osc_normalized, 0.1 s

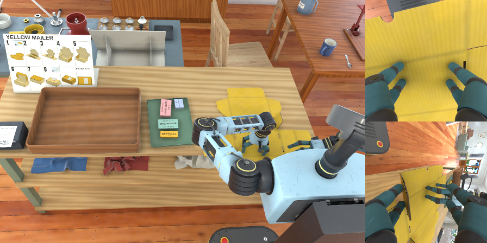R 330 -125 77, 0 85 -53, 1 53 85, 80, tips 19 -48 130, 19 47 131, -19 47 131, -19 -49 131. L 402 36 17, 0 0 -100, 21 98 0, 81, tips 19 49 131, 19 -48 131, -19 -48 131, -19 48 131. Base. Camera -372 525 1275, 60 -10 -79, -7 -99 7

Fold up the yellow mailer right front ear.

[-0.002, 0.071, -0.003, 0.000, 0.000, 0.000, -0.42, 0.000, 0.000, 0.000, 0.000, 0.000, 0.000, 0.000, 0.000, 0.000, 0.000, 0.000, 0.000, 0.000, 0.000, 0.000, 0.000, 0.000, 0.000, -0.44, 0.000, 0.000, 0.000, 0.000, 0.000, 0.000, 0.000, 0.000, 0.000, 0.000, 0.000, 0.000, 0.000, 0.000, 0.000]
